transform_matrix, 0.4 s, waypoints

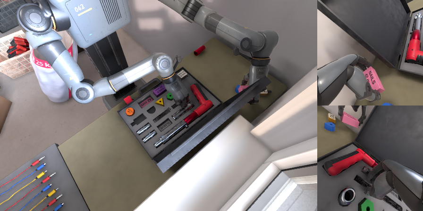R 520 91 35, -1 0 -100, 100 -3 -1, 18, tips 16 29 124, 25 64 125, 6 64 124, -14 43 57. L 707 309 96, 0 1 -100, -78 62 0, 70, tips 17 -3 124, 27 -89 125, 6 -89 124, -13 -42 56. Base. Camera 793 -199 758, -39 24 -89, 63 77 -7
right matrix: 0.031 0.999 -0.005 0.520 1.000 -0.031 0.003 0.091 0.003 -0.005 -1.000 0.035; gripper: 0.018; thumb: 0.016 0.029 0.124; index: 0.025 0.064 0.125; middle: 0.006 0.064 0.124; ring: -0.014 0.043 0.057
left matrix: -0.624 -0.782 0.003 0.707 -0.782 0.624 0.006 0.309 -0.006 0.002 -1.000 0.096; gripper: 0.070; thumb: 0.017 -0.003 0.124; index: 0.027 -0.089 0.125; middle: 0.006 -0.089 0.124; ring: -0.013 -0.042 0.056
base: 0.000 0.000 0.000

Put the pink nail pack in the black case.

right matrix: 0.022 1.000 -0.004 0.519 1.000 -0.022 0.002 0.091 0.002 -0.004 -1.000 0.056; gripper: 0.038; thumb: 0.017 0.018 0.124; index: 0.026 0.075 0.125; middle: 0.006 0.075 0.124; ring: -0.013 0.041 0.065
left matrix: -0.755 -0.655 -0.006 0.607 -0.655 0.755 0.001 0.295 0.005 0.005 -1.000 0.099; gripper: 0.055; thumb: 0.018 -0.017 0.124; index: 0.026 -0.082 0.125; middle: 0.006 -0.082 0.124
